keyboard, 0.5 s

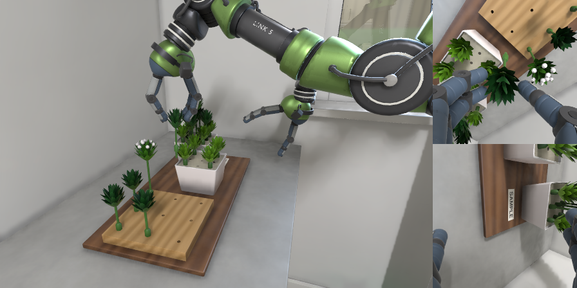R 145 271 750, -69 72 11, -71 -70 11, 126, tips 0 -75 146, 12 74 147, -12 74 147. L -95 156 576, -6 99 13, -93 0 -37, 33, tips 0 23 148, 12 -28 149, -12 -26 149. Base. Camera 1216, 0 37 93, 100 0 0

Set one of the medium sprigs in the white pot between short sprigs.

L> d16 f24 w64 x15
